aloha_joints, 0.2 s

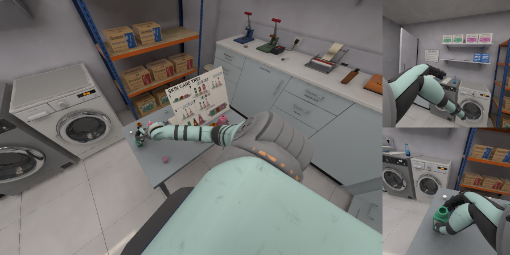R joints 22 32 -37 90 27 -50 96, 524 -157 48, 23 54 -81, 92 -39 0, 36, tips 13 16 105, 20 65 106, 5 65 105. L joints -45 55 69 130 118 -45 49, 285 454 470, 65 -61 -46, -76 -51 -40, 81, tips 13 10 103, 18 -89 104, 3 -89 105. Torso joints 409. Base. Head -49 51. Camera 45 -56 655, 41 -47 -78, -75 -66 1
[-0.793, 0.967, 1.206, 2.275, 2.053, -0.778, 0.854, 1.00, 0.013, 0.010, 0.103, 0.018, -0.089, 0.104, 0.003, -0.089, 0.105, 0.383, 0.567, -0.640, 1.565, 0.480, -0.873, 1.670, 0.45, 0.013, 0.016, 0.105, 0.020, 0.065, 0.106, 0.005, 0.065, 0.105, 0.409, 0.000, 0.000, 0.000, -0.848, 0.891]

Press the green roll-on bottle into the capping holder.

[-0.793, 0.967, 1.206, 2.275, 2.053, -0.778, 0.854, 1.00, 0.013, 0.010, 0.103, 0.018, -0.089, 0.104, 0.003, -0.089, 0.105, 0.382, 0.566, -0.640, 1.563, 0.477, -0.871, 1.670, 0.40, 0.013, 0.017, 0.104, 0.020, 0.063, 0.105, 0.005, 0.064, 0.105, 0.409, 0.000, 0.000, 0.000, -0.847, 0.891]
